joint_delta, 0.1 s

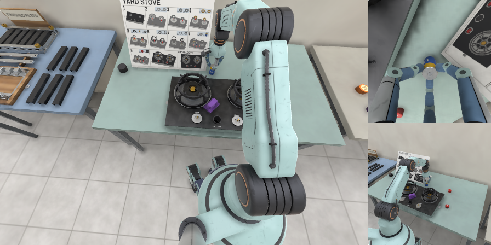R joints 15 48 63 3 60 3, 597 -166 59, 0 0 -100, 95 -32 0, 27, tips 0 -22 146, 19 11 146, -19 11 146. Torso joints 220. Base. Head -17 66. Camera 33 192 664, 39 -12 -91, -30 -96 0

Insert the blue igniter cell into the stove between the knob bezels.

R500492503500504500485t500513494i482491490m518490490 B500500500 E499499
